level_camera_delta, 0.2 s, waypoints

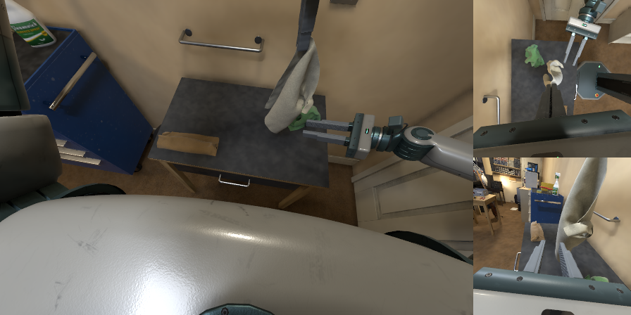R 232 475 319, -86 31 39, 41 -1 91, 34. L 153 259 410, 16 99 -1, 2 -1 -100, 2. Base. Camera 1472, 0 91 41, 100 0 0

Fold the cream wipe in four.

R500500500500500500510 L500500500500500500498 B500500500
